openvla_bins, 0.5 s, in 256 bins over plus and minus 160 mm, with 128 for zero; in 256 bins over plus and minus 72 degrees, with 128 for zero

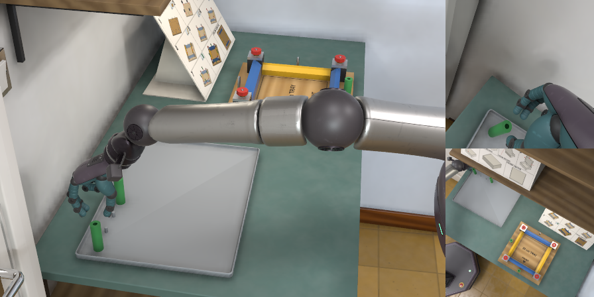R -257 124 1310, 0 82 57, -98 -10 15, 33, tips 15 23 124, 24 71 125, 6 71 125, -10 41 66, -22 39 59. Base. Camera 1755, 0 -82 -57

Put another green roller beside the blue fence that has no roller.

127 130 129 128 128 128 87 128 128 128 128 128 128 128 128 128 128 128 128 128 128 128 128 128 128
